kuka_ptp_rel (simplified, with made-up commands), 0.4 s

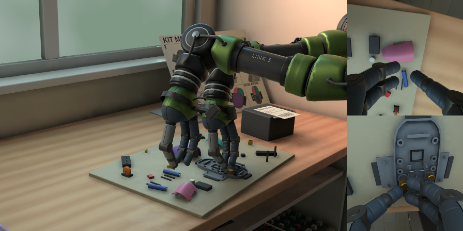R joints -45 19 67 34 -72 129, 382 172 46, -20 -12 -97, 6 -99 11, 3, tips 0 -12 145, 12 11 148, -12 7 146. L joints 7 -8 107 -40 -93 -99, 403 330 92, 0 0 -100, -3 100 0, 14, tips 0 16 146, 12 -15 147, -12 -15 147. Torso joints 698. Base. Camera -137 1069 457, 58 -77 -29, -79 -61 3

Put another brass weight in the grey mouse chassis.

R: PTP_REL {A1 -0.16, A2 -1.22, A3 0.88, A4 -0.10, A5 1.96, A6 -1.11}
R: GRIP(0.0)
L: PTP_REL {A1 -0.01, A2 -0.03, A3 0.05, A4 0.00, A5 -0.01, A6 0.00}
L: GRIP(14.3)
